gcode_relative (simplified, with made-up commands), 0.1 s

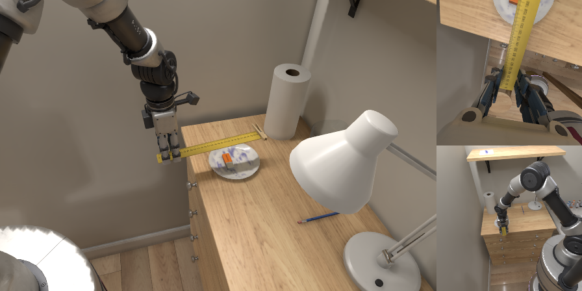R 503 37 116, 3 -2 -100, -68 -74 -1, 33. Camera 63 -335 690, 64 33 -70, 49 -87 4

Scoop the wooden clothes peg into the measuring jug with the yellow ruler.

G91 G1 X-0.3 Y-20.3 Z10.1 A-0.2 B0.3 C0.6 S0.0
